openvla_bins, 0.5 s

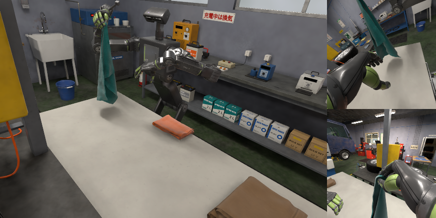R -351 -498 1213, 31 92 -25, -46 -9 -88, 0, tips 16 45 122, 23 59 126, 4 58 127, -13 49 122, -27 52 109. L -116 -186 1246, -28 72 64, 92 40 -5, 67, tips 15 -6 125, 21 -88 126, 4 -88 125, -13 -89 121, -27 -89 109. Base. Camera 1549, 8 -88 -47

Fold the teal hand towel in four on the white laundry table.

129 115 121 128 128 128 0 128 128 128 128 128 128 128 128 128 128 128 128 128 128 128 129 115 121 128 128 128 178 128 128 128 128 128 128 128 128 128 128 128 128 128 128 128 128 128 128
